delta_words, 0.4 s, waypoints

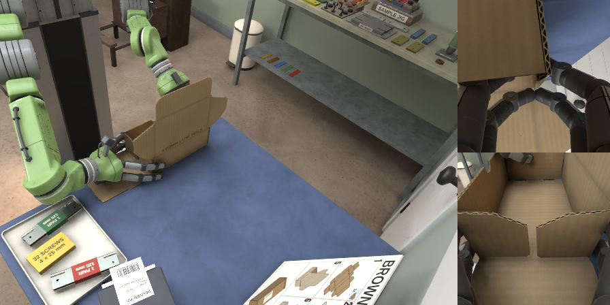R -132 674 621, 65 29 70, 73 0 -68, 126, tips 18 -76 146, 18 75 146, -18 77 145, -18 -76 146. L -7 632 754, 62 61 -49, 69 -13 71, 5, tips 19 13 146, 18 -8 145, -18 -5 143, -18 8 144. Base. Camera 700, 11 71 70, 99 -16 0

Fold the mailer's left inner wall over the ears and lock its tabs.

R right 1 down 1 tipaway 0 close 9t500504502i500495502m500496502r500504502 L right 1 down 11 near 1 tipaway 6 ccw 1 tipleft 5 close 5t500489495i500511495m500508496r500489495 B500500500
